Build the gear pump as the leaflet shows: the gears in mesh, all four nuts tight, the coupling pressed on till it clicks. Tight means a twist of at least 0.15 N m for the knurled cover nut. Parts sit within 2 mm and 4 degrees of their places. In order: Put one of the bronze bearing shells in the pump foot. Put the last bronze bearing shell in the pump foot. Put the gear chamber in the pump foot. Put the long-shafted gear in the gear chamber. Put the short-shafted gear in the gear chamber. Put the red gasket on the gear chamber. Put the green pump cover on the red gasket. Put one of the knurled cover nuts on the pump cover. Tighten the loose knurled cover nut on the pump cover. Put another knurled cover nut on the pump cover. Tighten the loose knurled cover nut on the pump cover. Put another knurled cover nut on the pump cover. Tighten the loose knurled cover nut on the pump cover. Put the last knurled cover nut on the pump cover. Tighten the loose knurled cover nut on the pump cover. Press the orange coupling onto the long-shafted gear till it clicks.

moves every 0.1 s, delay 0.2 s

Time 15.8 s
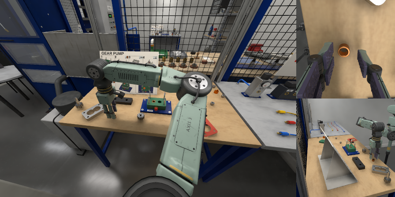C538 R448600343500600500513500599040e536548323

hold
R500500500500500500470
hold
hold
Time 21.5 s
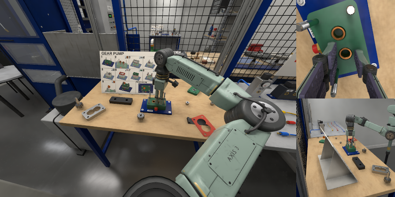C538 R514594365500600500541500591029e570555297

R484459498506494500540e492480499
R467473497513488500540e496489499
R452494497519483500540
R445507496521480500538e500505503
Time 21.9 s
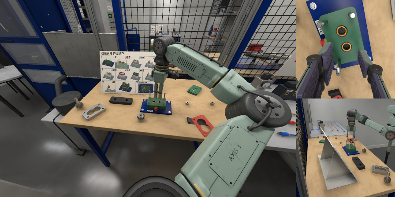C538 R511580364500600504537497593045e568548297

R444510495519479499500e496504507
R442511494516479498500e490503514
R441512494512479498500e483502521
R442512494507479498500e478502525
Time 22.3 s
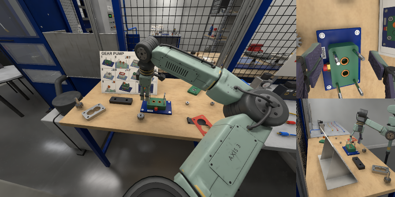C538 R491580363496595530512471595080e566548299

R442512493504479498500e472501528
R443512493502480498500e469501528
R442512493500479497500e464501530
R444512494497479495500e457500530
